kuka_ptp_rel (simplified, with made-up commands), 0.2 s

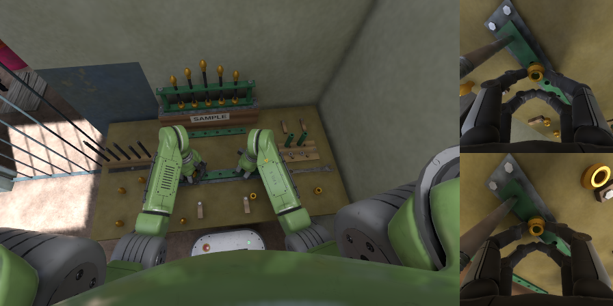R joints -12 -25 36 85 151 109 13, 402 -104 38, 9 12 -99, -81 59 0, 23, tips 18 -19 147, 18 20 146, -18 6 142, -18 -6 142. L joints -13 -27 52 70 146 122 -64, 386 90 58, -8 -12 -99, 80 -59 1, 23, tips 18 18 146, 18 -21 146, -18 -6 142, -18 6 142. Torso joints 794. Base. Camera 92 -7 839, 43 -5 -90, -11 -99 0

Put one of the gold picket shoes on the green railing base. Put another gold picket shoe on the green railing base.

R: GRIP(8.5)
L: PTP_REL {A1 0.34, A2 0.75, A3 -2.23, A4 -0.66, A5 1.64, A6 -2.88, A7 1.10}
L: GRIP(8.3)
